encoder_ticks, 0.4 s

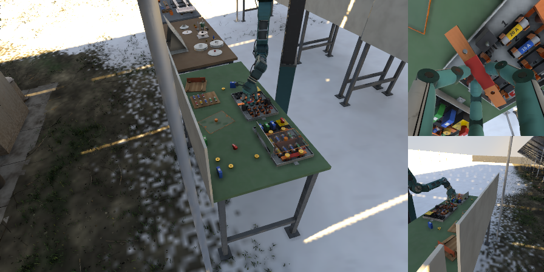R joints -95 16 86 -31 -76 -130, 100 442 942, 1 0 -100, -71 -70 0, 22, tips 0 -18 150, 21 12 153, -13 8 150. Torso joints 834. Base. Camera -48 1731 1890, 26 -68 -69, -96 -27 -9
972,2235,3024,1699,1184,572,22,0,-18,150,21,12,153,-13,8,150,834,0,0,2048

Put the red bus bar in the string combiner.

971,2235,3024,1699,1183,572,6,0,-14,149,7,4,146,-8,4,147,834,25,2,2178
